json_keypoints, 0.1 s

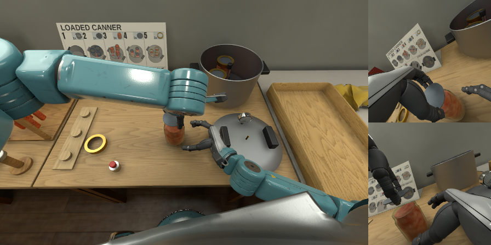R 402 -90 861, 48 76 -44, 85 -53 0, 85, tips 15 -4 124, 24 97 126, 6 97 126. L 434 -41 943, 0 0 -100, -95 -31 0, 63, tips 16 -8 125, 24 -85 125, 6 -86 126. Base. Camera 150 -15 1320, 55 -12 -82, -21 -98 0
{"right": {"points": [344.5, -181.1, 913.4, 357.4, -61.8, 860.7, 446.6, -117.6, 861.2], "thumb": [14.5, -3.6, 124.2], "index": [24.1, 96.5, 125.6], "middle": [6.3, 96.7, 125.6]}, "left": {"points": [433.9, -41.0, 1062.8, 394.7, -54.1, 942.8, 473.3, -28.5, 942.8], "thumb": [15.6, -7.7, 124.6], "index": [24.3, -85.1, 125.4], "middle": [6.0, -85.6, 125.6]}, "base": [0.0, 0.0, 0.000]}

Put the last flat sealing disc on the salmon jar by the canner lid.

{"right": {"points": [349.2, -173.8, 909.4, 359.2, -52.9, 856.7, 453.9, -112.0, 857.2], "thumb": [15.5, -8.6, 124.2], "index": [24.1, 102.5, 125.6], "middle": [6.3, 102.7, 125.6]}, "left": {"points": [433.0, -40.7, 1056.8, 400.8, -51.6, 936.8, 465.3, -30.6, 936.8], "thumb": [15.6, -10.4, 124.7], "index": [24.1, -83.5, 125.4], "middle": [6.0, -84.0, 125.5]}, "base": [-0.1, 0.1, 0.000]}
